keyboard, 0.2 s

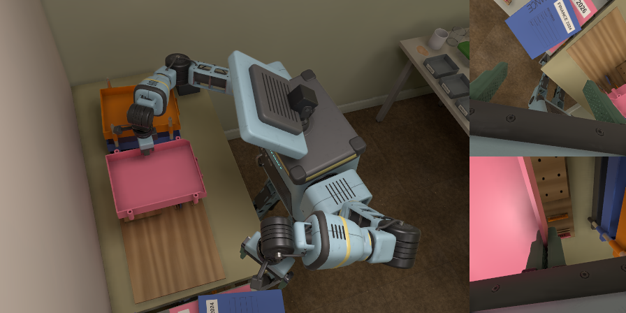R -217 1314 876, 0 100 0, -31 0 95, 3. L 158 1044 354, -1 100 0, -78 -1 62, 110. Base. Camera 1611, 7 83 55, 100 -8 0

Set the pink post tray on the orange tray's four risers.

R> a13 r11 w47 e1 x3
